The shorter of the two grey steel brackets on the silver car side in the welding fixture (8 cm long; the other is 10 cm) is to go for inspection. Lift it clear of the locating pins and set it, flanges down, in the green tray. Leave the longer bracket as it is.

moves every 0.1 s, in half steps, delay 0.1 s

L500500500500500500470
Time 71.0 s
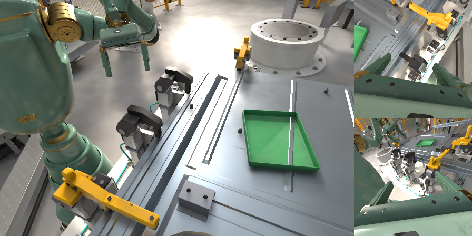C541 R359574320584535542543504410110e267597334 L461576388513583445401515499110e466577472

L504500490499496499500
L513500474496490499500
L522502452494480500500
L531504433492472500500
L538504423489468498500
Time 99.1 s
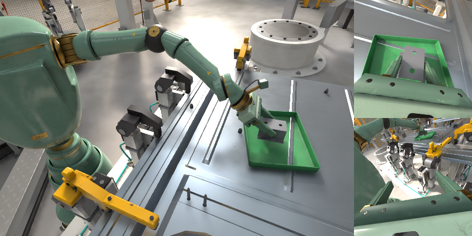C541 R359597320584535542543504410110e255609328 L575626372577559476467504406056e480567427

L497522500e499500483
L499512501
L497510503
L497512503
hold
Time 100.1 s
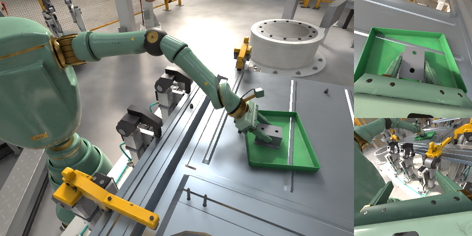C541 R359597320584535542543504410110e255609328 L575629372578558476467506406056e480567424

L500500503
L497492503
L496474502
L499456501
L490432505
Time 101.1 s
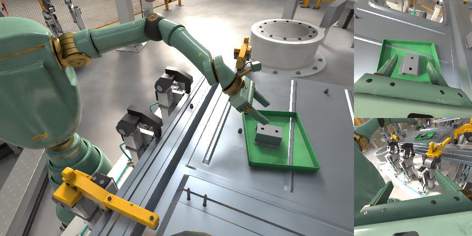C541 R359596320584535542543504410110e255609328 L564604376577559476467504406076e478562446

L485484505
hold
hold
hold
hold
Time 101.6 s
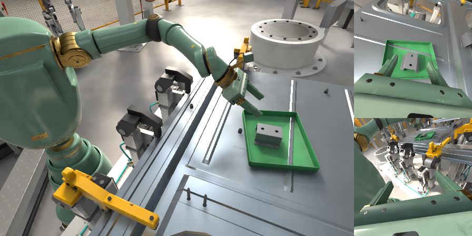C541 R359597320584535542543504410110e255609328 L562602377577559476467505406076e478564448

hold
hold
hold
hold
hold
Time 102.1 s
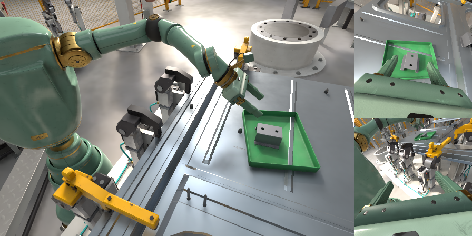C541 R359597320584535542543504410110e255609328 L562602377577559476467505406076e478564448

done
